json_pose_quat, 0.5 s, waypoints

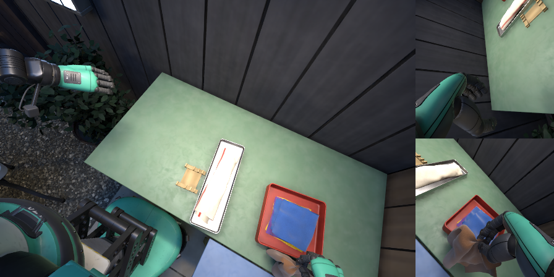R 285 -623 928, -1 1 -100, 97 25 -1, 0, tips 15 41 123, 24 54 125, 6 53 124, -10 43 56, -22 41 51. L 467 196 1029, 43 24 -87, -46 89 1, 52, tips 15 -14 124, 21 -80 125, 4 -80 125, -13 -81 121, -27 -83 109. Base. Camera 238 -305 1560, 41 15 -90, 45 -89 5
{"right": {"position": [0.285, -0.623, 0.928], "rotation": [0.008, -0.611, -0.791, 0.001], "gripper": 0.000, "thumb": [0.015, 0.041, 0.123], "index": [0.024, 0.054, 0.125], "middle": [0.006, 0.053, 0.124], "ring": [-0.010, 0.043, 0.056], "little": [-0.022, 0.041, 0.051]}, "left": {"position": [0.467, 0.196, 1.029], "rotation": [0.246, -0.230, 0.939, 0.065], "gripper": 0.052, "thumb": [0.015, -0.014, 0.124], "index": [0.021, -0.080, 0.125], "middle": [0.004, -0.080, 0.125], "ring": [-0.013, -0.081, 0.121], "little": [-0.027, -0.083, 0.109]}, "base": [0.000, 0.000, 0.000]}

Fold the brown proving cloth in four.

{"right": {"position": [0.358, -0.617, 0.899], "rotation": [0.006, -0.612, -0.791, 0.002], "thumb": [0.017, 0.052, 0.119], "index": [0.022, 0.048, 0.123], "middle": [0.006, 0.048, 0.122], "ring": [-0.011, 0.042, 0.057]}, "left": {"position": [0.468, 0.196, 1.029], "gripper": 0.051, "ring": [-0.013, -0.080, 0.121], "little": [-0.027, -0.082, 0.109]}}
